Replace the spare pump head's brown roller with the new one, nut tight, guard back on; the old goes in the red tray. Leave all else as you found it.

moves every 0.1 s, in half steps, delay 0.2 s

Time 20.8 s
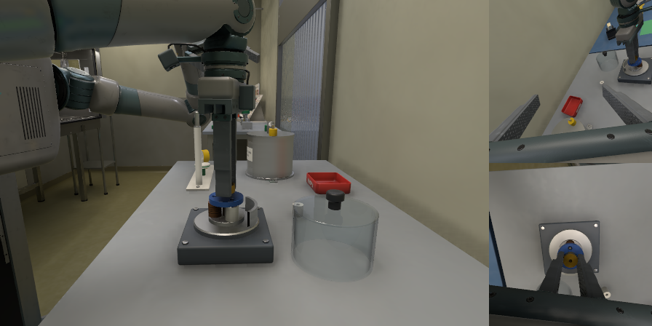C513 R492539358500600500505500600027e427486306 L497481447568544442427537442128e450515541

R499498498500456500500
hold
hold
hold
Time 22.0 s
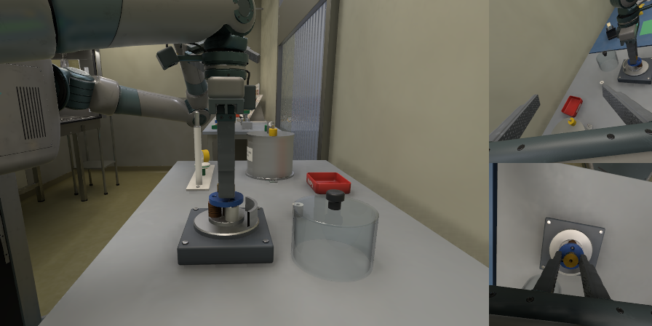C513 R493539358500600500503500600037e427486306 L497481447568544442427537442128e450515541

R497498497500634500500
R496498498500632500500
R496498498500632500500
R497498500500632500500
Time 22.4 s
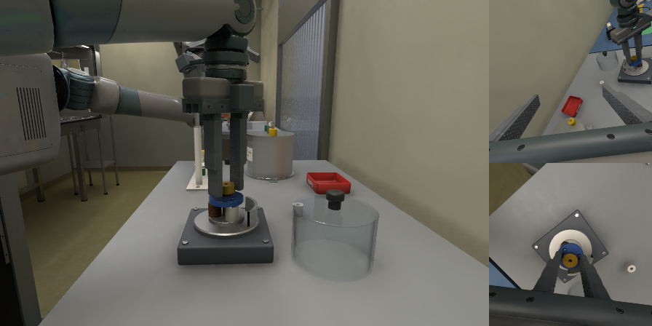C513 R493539358499600500576501565037e426484306 L497482447568544442427537442128e450516541

R499498498500634500500
R499498498499634498500
R499498498499634498500
R497498500499632498500
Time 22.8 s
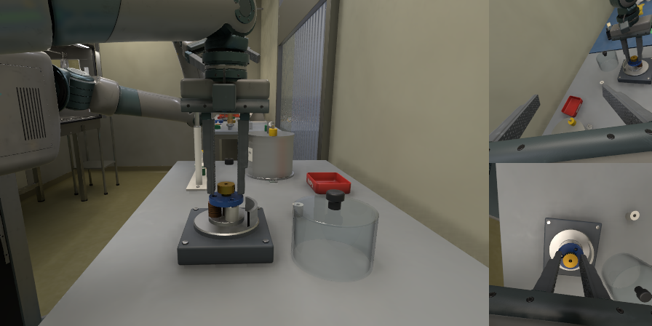C513 R493539358499600500599501489037e426483306 L498481447568544442427537442128e450516541

R497498500502632499500
R497498500502634499500
R496498498500634500500
R496498498500634500500
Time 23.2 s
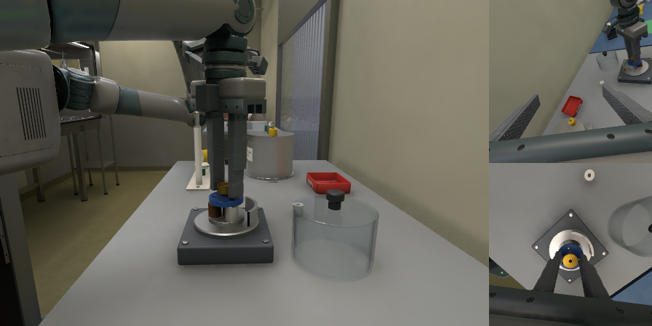C513 R493539358500600500559500419037e426483306 L497482447568544442427537442128e450516541

R497498500500632500500
R499498498500632500500
R499498498500634500500
R497498497500634500500
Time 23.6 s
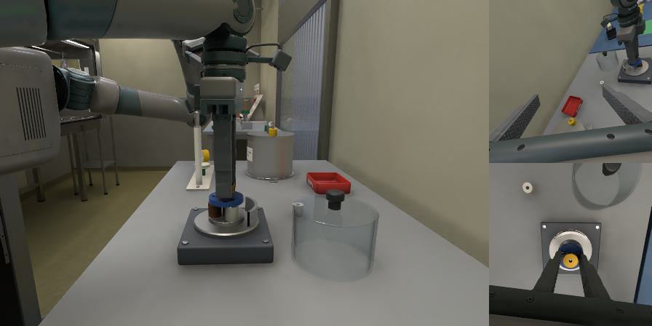C513 R492539358500600500481500402037e426482306 L497482447568544442427537442128e450516541

R496498498500634500500
R496498498500632500500
R497498500500632500500e502486506
R497498500500632500500
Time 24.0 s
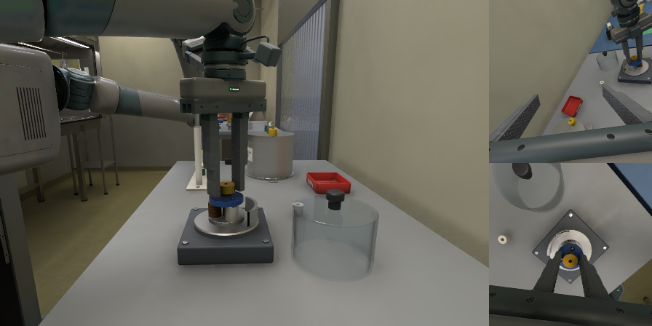C513 R492539358500600500414500448037e426481306 L498482447568544442427537442128e450516541

R497498500498634501500
R497498500500626500500
R499500498500588500500
R499498498500544500500
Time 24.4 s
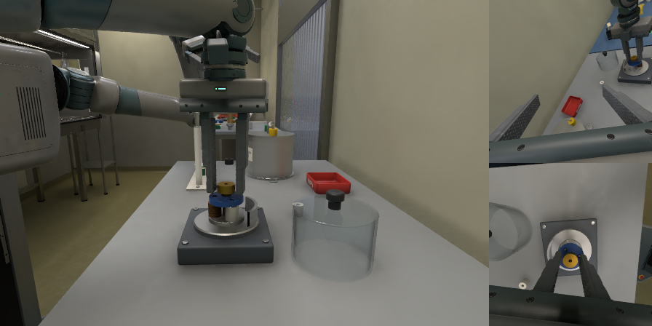C513 R492539358500600500404500528037e425478306 L497481447568544442427537442128e450515541

hold
R496498498500502500463
R496498498
hold
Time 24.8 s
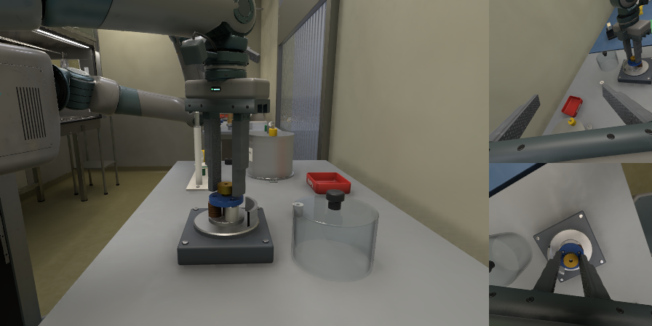C513 R493539358500600500416500554037e425478306 L498482447568544442427537442128e450515541

hold
R497498497500492500500
R497498497500454500500
R499498498500410500500
R499498498500378500500
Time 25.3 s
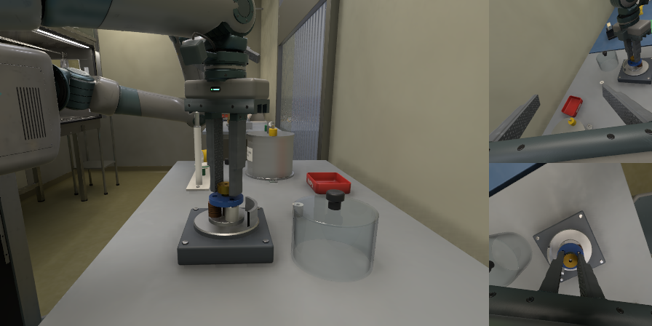C513 R492539358500600500415500553026e425478306 L498482447568544442427537442128e450515541

R499498498500368500500
R499498498500366500500
R499498498500366500500
R499498498500366500500
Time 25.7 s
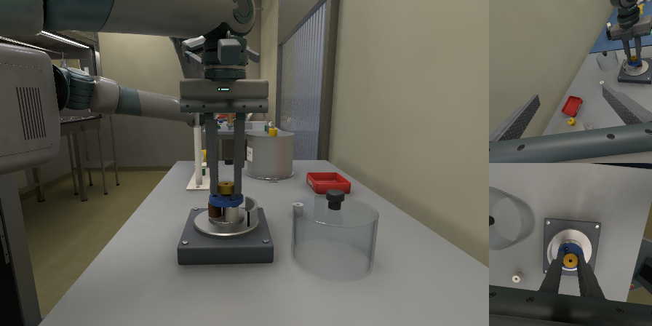C513 R492539358500600500400500492026e426479306 L497481447568544442427537442128e450515541

R499498498500366500500
R499498498500366500500
R499498498500366500500
R499498498500366500500
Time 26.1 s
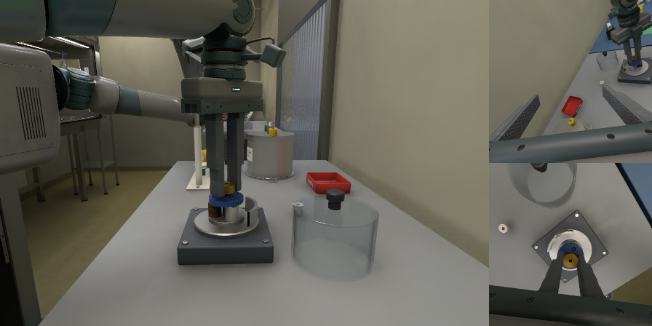C513 R492539358500600500439500421026e426481306 L497481447568544442427537442128e450516541

R499498498500366500500
R499498498501366502500
R499498498501366502500
R499498498501366502500
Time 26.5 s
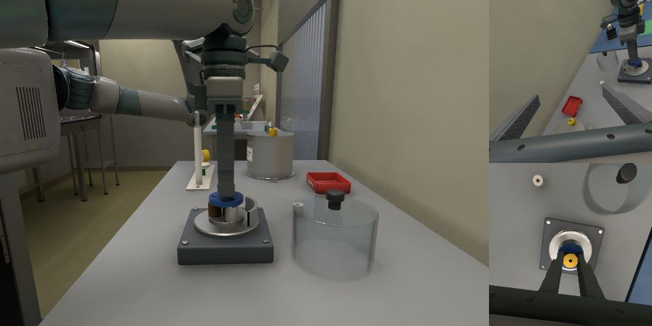C513 R492539358500600500517500402026e426482306 L497481447568544442427537442128e450516541

R499498498502366499500
R499498498503366500500
R497498500501366502500
R497498500500366500500
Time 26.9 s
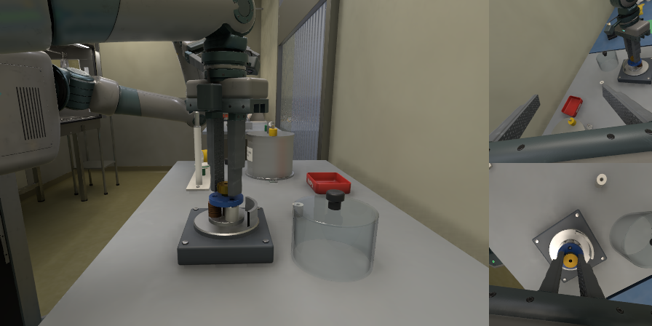C513 R492539358500600500584500446026e426484306 L497481447568544442427537442128e450516541

R497498500500366500500
R497498500500366500500
R497498500500366500500
R497498500500366500500
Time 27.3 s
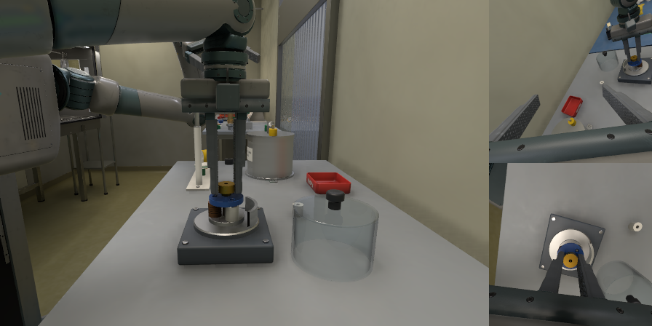C513 R492539358500600500596500526026e426485306 L498482447568544442427537442128e450515541

R497498500501366502500
R497498500500366500500
R497498500500366500500
R499498498500366500500
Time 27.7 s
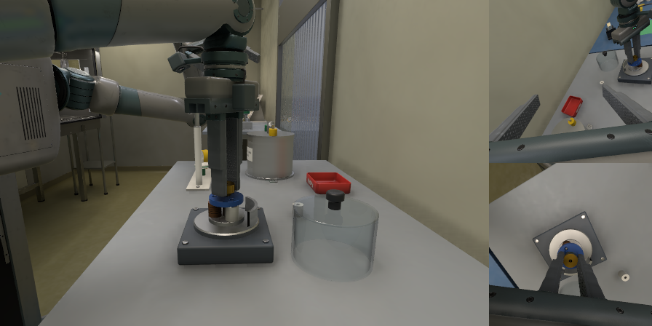C513 R493539358500600500546500589026e427486306 L498481447568544442427537442128e450515541

R497498497500374500500
R497498497500412500500
R497498497500456500500
hold
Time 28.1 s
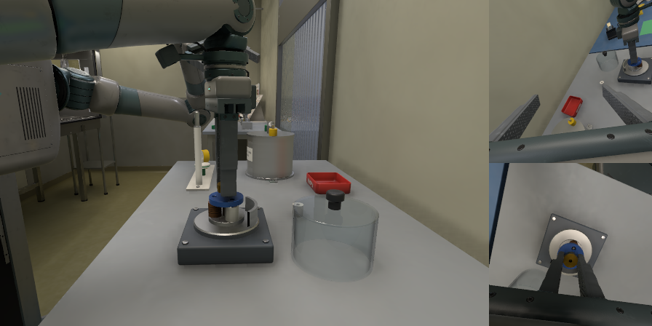C513 R493539358500600500466500594026e427486306 L497481447568544442427537442128e450515541

hold
hold
R497498500500504500511
R497498500500514500500
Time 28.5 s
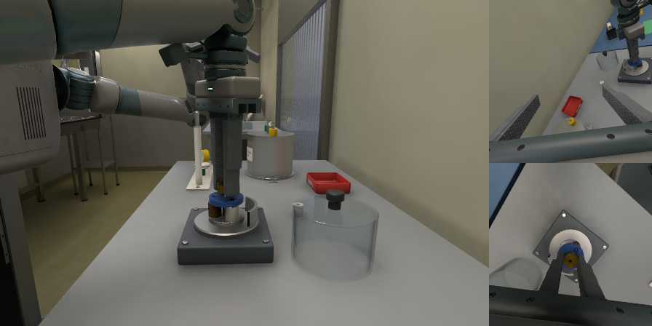C513 R493539358500600500448500586026e427486306 L497482447568544442427537442128e450515541

R497498500500552500500
R496498498500592500500e500490503
R496498498500620500500
R499496498500630500500
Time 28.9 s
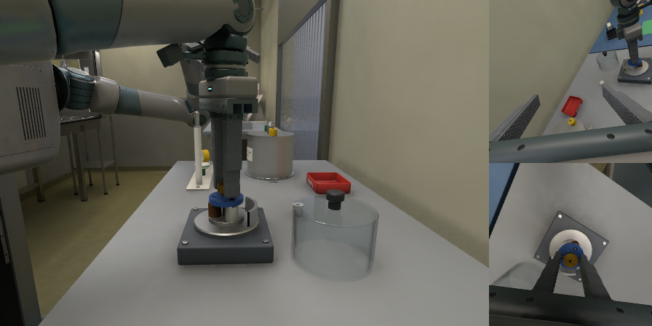C513 R492539358500600500465500594037e427486306 L498482447568544442427537442128e450515541

R499498498500632500500
R497498500500634500500
R497498500500634500500
R497498500500634500500
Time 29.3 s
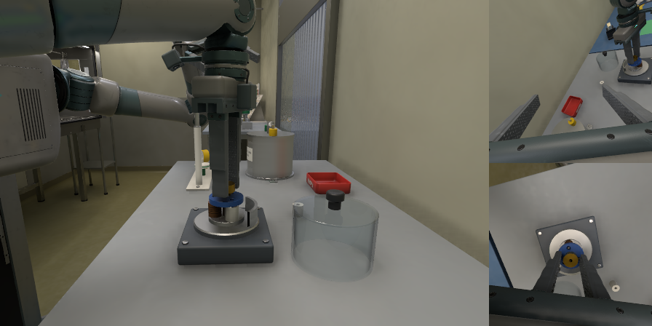C513 R493539358500600500543501590037e426484306 L497481447568544442427537442128e451516541

R497498500500632500500
R496498498500632500500
R497498497499632498500
R497498497499634498500
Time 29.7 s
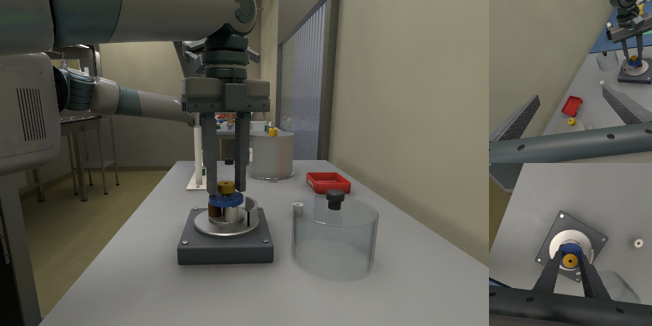C513 R492539358499600500596501530037e426484307 L497481447568544442427537442128e451516541

R499498498499634498500
R497498500502634499500
R497498500502632499500
R497498500500632500500
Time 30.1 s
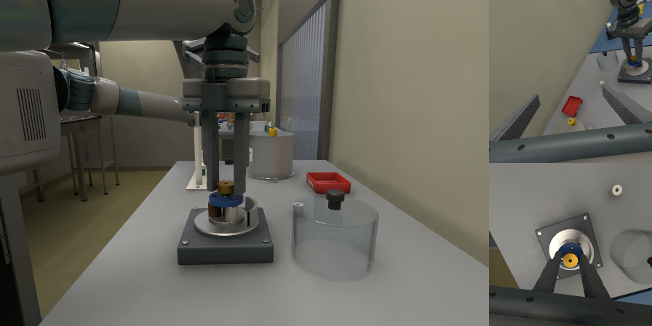C513 R493539358500600500586500450037e426483306 L497481447568544442427537442128e451516541

R497498500500632500500
R497498500500634500500
R499498498500634500500
R497498497500634500500
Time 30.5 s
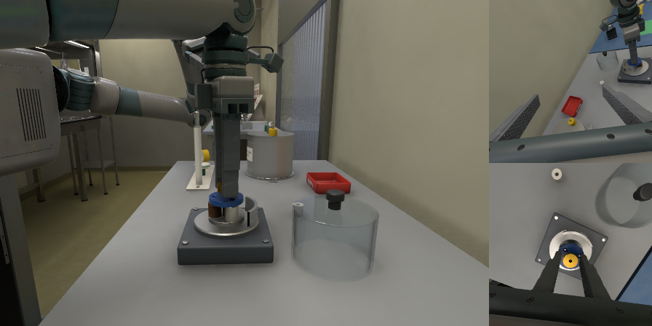C513 R493539358500600500522500402037e426482306 L498482447568544442427537442128e450516541

R497500497500632500500
R496500498499632498500
R497498500500632500500
R497496500500634500500
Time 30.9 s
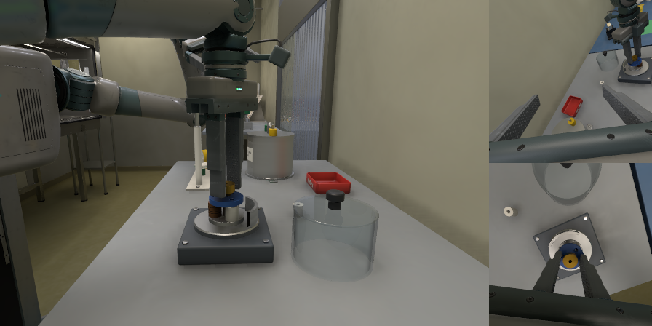C513 R493539358500600500443500418037e426481306 L498482447568544442427537442128e450516541

R499496498500634500500
R497498500500634500500e502484506
R497498500500632500500
R496498498500624500500
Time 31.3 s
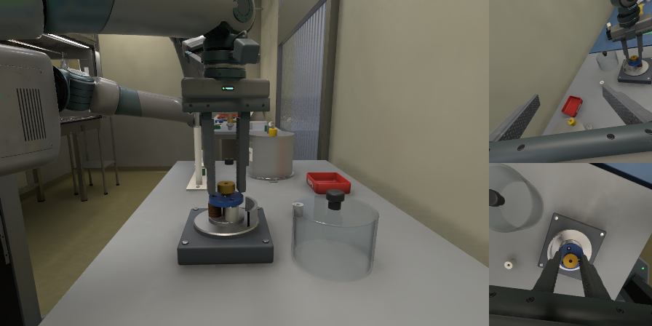C513 R493539358500600500401500487037e425480306 L498481447568544442427537442128e450516541

R496500498500586500500
R499498498500544500500
R499498498
R497498500500502500463
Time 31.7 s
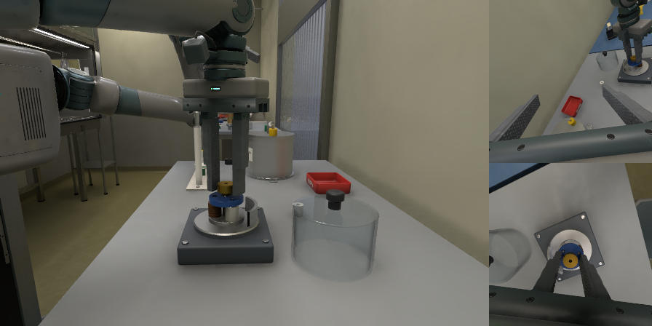C513 R492539358500600500414500551037e425477306 L497482447568544442427537442128e450516541

R496498498
hold
hold
R497498497500492500500
R497498497500454500500
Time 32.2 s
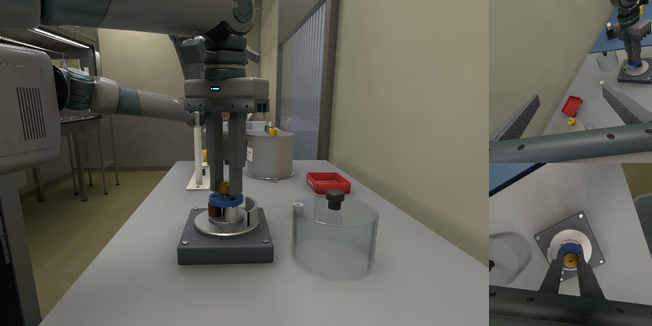C513 R492539358500600500415500553026e425477306 L498482447568544442427537442128e450516541

R497498497500410500500
R499498498500378500500
R499498498500368500500
R499498498500366500500
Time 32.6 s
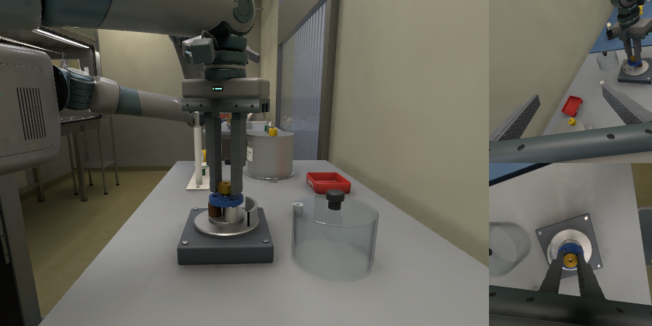C513 R492539358500600500405500531026e425478306 L497482447568544442427537442128e450516541

R499498498500366500500
R499498498500366500500
R499498498500366500500
R499498498500366500500
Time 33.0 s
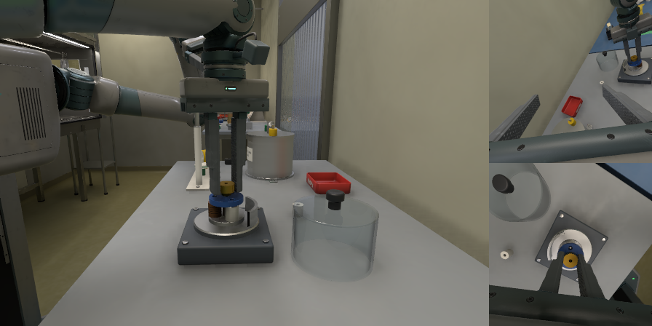C513 R492539358500600500413500452026e426480306 L497481447568544442427537442128e450516541

R499498498500366500500
R499498498500366500500
R499498498500366500500
R499498498500366500500
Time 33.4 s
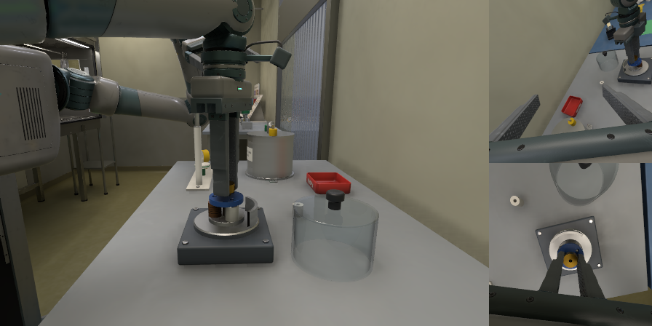C513 R492539358500600500477500403026e426482306 L497481447568544442427537442128e450516541

R499498498500366500500
R499498498500366500500
R499498498500366500500
R499498498500366500500
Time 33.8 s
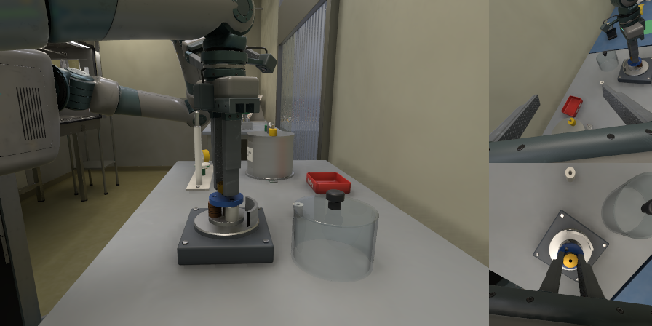C513 R492539358500600500556500417026e426483306 L497481447568544442427537442128e450516541

R499498498500366500500
R497498500500366500500
R497498500500366500500
R497498500500366500500
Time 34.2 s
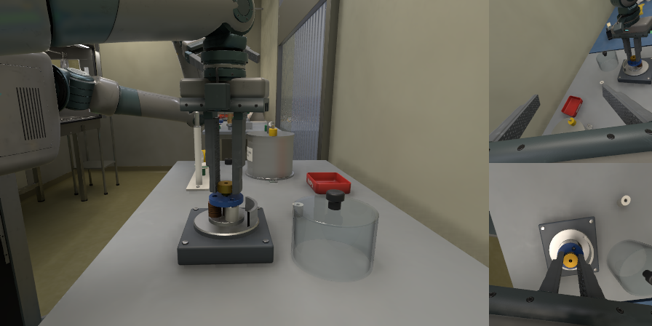C513 R492539358500600500599500486026e426484306 L497481447568544442427537442128e450516541

R497498500500366500500
R497498500500366500500
R497498500500366500500
R497498500500366500500
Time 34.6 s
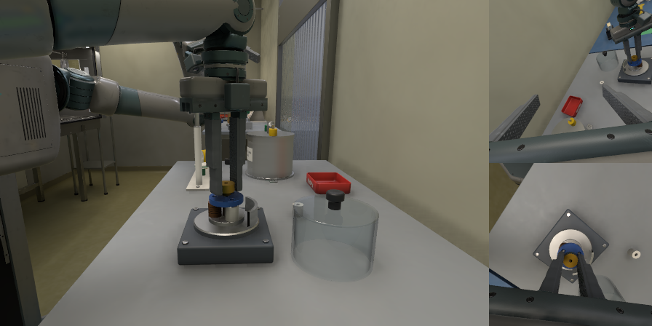C513 R492539358500600500577500564026e426485306 L498482447568544442427537442128e450516541

R497498500500366500500
R496498498500366500500
R496498498500374500500
R497498497500412500500
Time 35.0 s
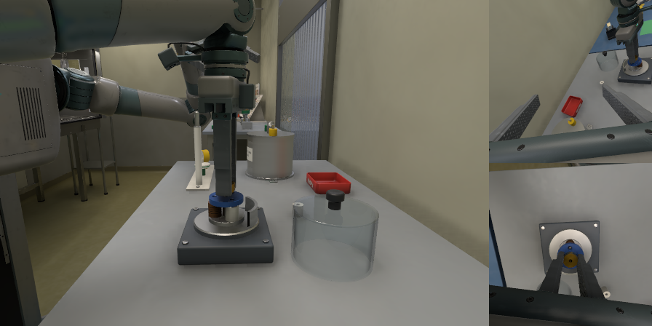C513 R493539358500600500505500600026e427486306 L498481447568544442427537442128e450516541

hold
hold
R497498497500498500500
hold
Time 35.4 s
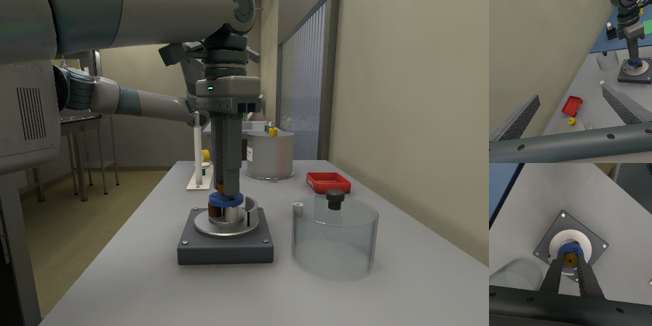C513 R493539358500600500449500586026e427486306 L497482447568544442427537442128e450516541

hold
R497498500500504500511
R496498498500514500500
R497498500500552500500
R497498500500592500500e500490503
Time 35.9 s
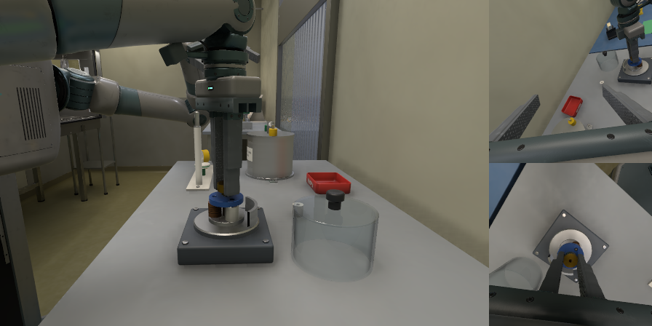C513 R493539358500600500448500586031e427486306 L497482447568544442427537442128e450516541

R497498500500620500500
R499498498500630500500
R499498498500634500500
R497498500500634500500
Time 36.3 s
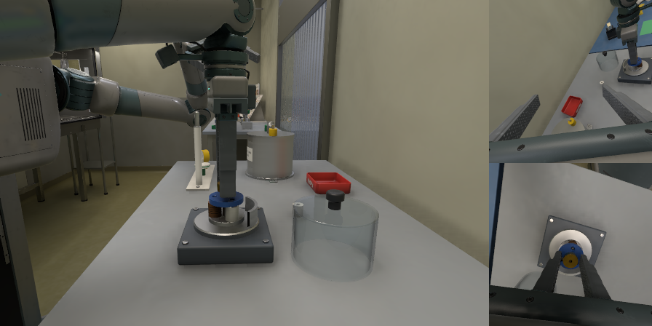C513 R492539358500600500492500600037e426485306 L497482447568544442427537442128e450516541

R497498500500634500500
R497498500500632500500
R496498498500632500500
R496498498500634500500
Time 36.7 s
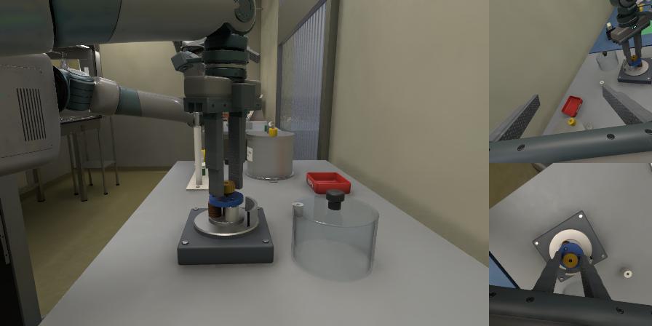C513 R493539358500600500568500573037e426484306 L498481447568544442427537442128e451516541

R497498497500634500500
R499498498500634500500
R499498498499632498500
R497498500499632498500
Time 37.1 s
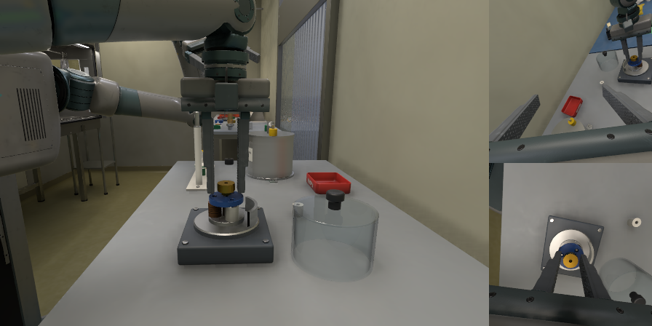C513 R492539358499600500600501499037e426484306 L497481447568544442427537442128e450516541

R497498500500632500500
R497498500500634500500
R499498498500634500500
R497498500499634498500
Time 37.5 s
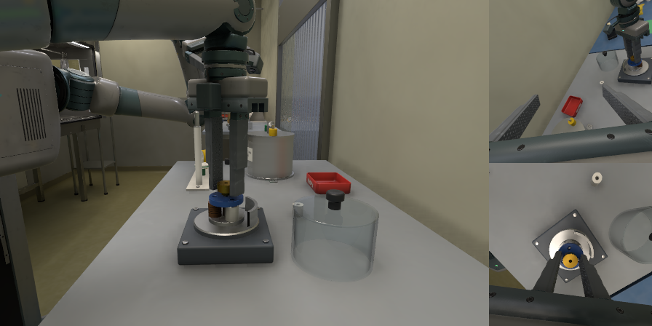C513 R492539358500600500567500426037e426483306 L497482447568544442427537442128e450516541

R496498498499634498500
R496498498500632500500
R497498497500632500500
R499498498500632500500
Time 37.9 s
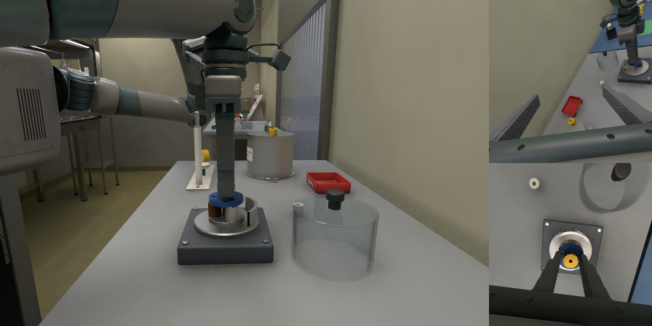C513 R493539358500600500491500400037e426482306 L498482447568544442427537442128e450516541

R499498498499634498500
R497498500499634498500
R496498498500634500500
R496498498500632500500
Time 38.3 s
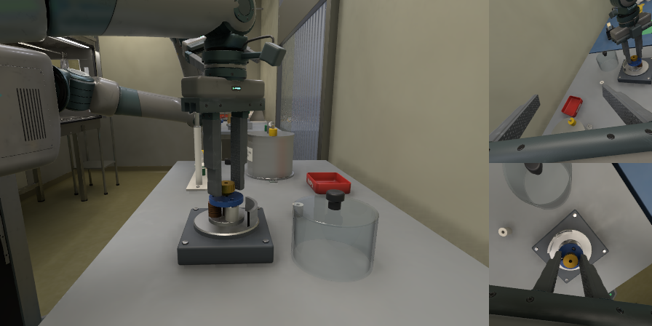C513 R493539358500600500421500439037e426481306 L498482447568544442427537442128e450516541

R497498497500632500500e501486504
R497498500500626500500
R497498500500588500500
R497498500500544500500
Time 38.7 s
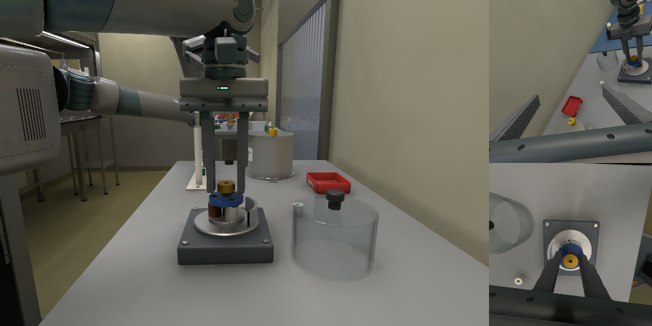C513 R492539358500600500401500517037e425479306 L498482447568544442427537442128e450516541

hold
R499498498500502500463
hold
hold
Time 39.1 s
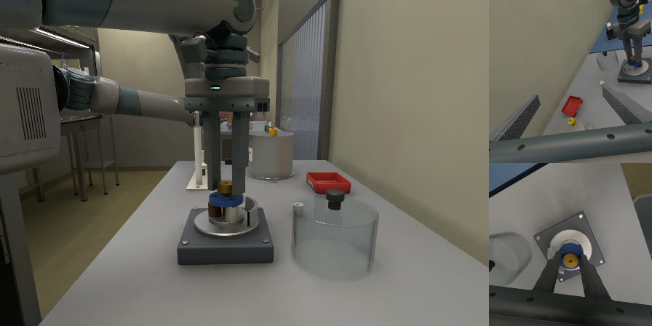C513 R493539358500600500416500554037e425477306 L498482447568544442427537442128e450516541

hold
R497498497502492499500
R499498498502454499500
R499498498500412500500
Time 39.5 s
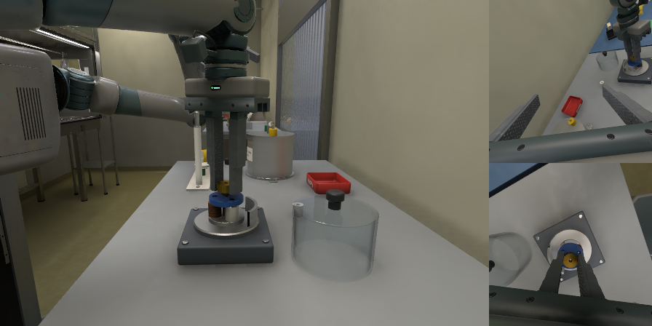C513 R492539358500600500416500553026e425477307 L497481447568544442427537442128e450516541

R499498498500380500500
R499498498502370499500
R499498498502368499500
R499498498500368500500
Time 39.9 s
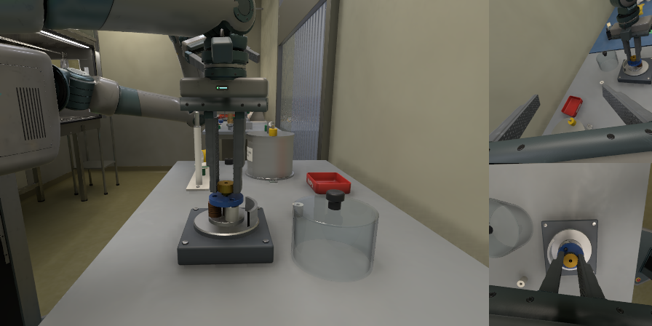C513 R492539358500600500400500503026e426479306 L497481447568544442427537442128e450516541

R499498498500368500500
R499498498500368500500
R499498498500368500500
R499498498500368500500
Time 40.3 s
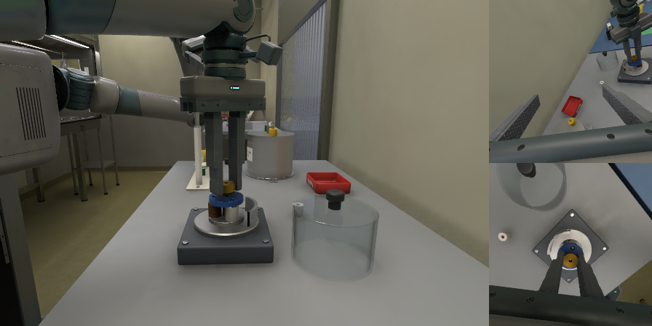C513 R492539358500600500429500429026e426480306 L497481447568544442427537442128e450516541

R499498498500368500500
R499498498500368500500
R499498498501368502500
R499498498501368502500
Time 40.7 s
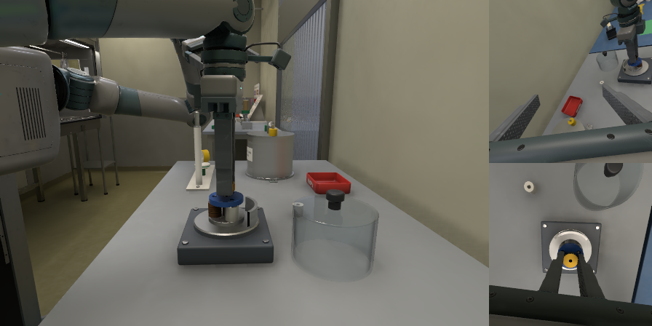C513 R492539358500600500503500400026e426482306 L497481447568544442427537442128e450516541

R499498498500368500500
R499496498502368499500
R499496498502368499500
R499494498502368499500
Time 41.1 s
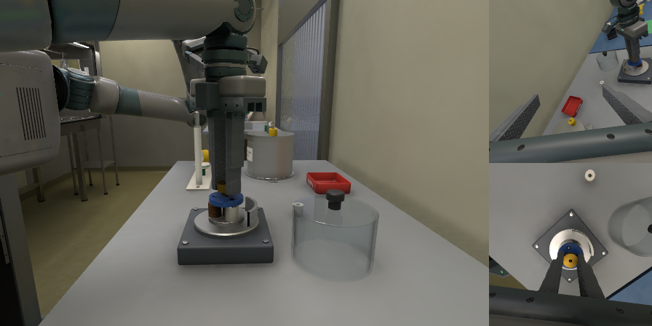C513 R492538358500600500575500434026e426483306 L497481447568544442427537442128e450516541

R497494500501368502500
R497494500500376500500
R497496500500414500500
R496498498500456500500
